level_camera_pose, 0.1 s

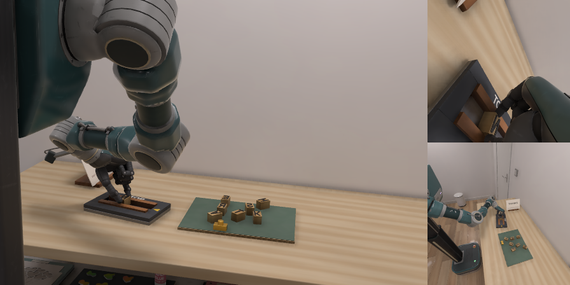R -212 475 1236, 48 86 -21, 38 1 92, 16, tips 15 24 124, 15 66 125, 7 45 63, -10 43 56, -22 42 51. Base. Camera 1363, 1 25 97, 100 -5 0
R447619559548586479538501592016t500500500i500500500m500500500r500500500l500500500 B500500500

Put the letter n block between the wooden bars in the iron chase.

R447619559547586479538502593015t500499500i500501500
